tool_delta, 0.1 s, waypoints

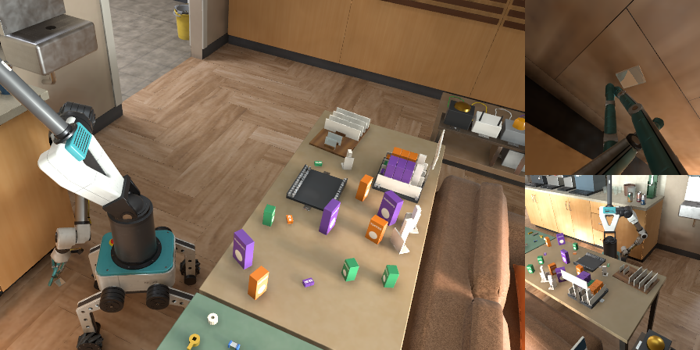R -834 1742 1317, -33 94 4, -8 1 -100, 48, tips 0 79 173, -2 7 213, 0 -5 212. Base. Camera 1781, 5 63 78, 100 -8 0

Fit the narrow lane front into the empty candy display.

R499500497500499500497t500499501i498498500m500503500 B499500501
